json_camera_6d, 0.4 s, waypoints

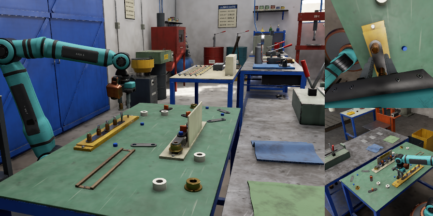R -190 -11 1498, 2 97 24, 95 6 -30, 31. Base. Camera 429, -2 -97 -24
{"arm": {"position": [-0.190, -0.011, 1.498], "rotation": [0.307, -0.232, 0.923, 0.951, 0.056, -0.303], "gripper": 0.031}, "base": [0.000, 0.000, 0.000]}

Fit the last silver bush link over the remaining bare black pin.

{"arm": {"position": [-0.190, 0.008, 1.503], "rotation": [0.307, -0.230, 0.923, 0.952, 0.058, -0.302], "gripper": 0.022}, "base": [0.000, 0.000, 0.000]}
